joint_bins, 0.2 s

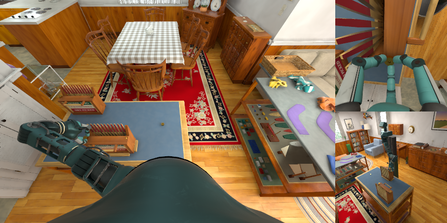R joints -67 51 55 -44 -102 -99, 369 477 1065, 6 0 -100, -91 42 -5, 18, tips 0 -21 150, 12 7 150, -14 8 151. Torso joints 806. Base. Camera 104 1 1692, 59 1 -81, 1 -100 0

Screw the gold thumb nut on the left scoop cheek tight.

128 136 111 129 120 152 6 128 127 129 129 129 129 127 129 129 128 128 128 128
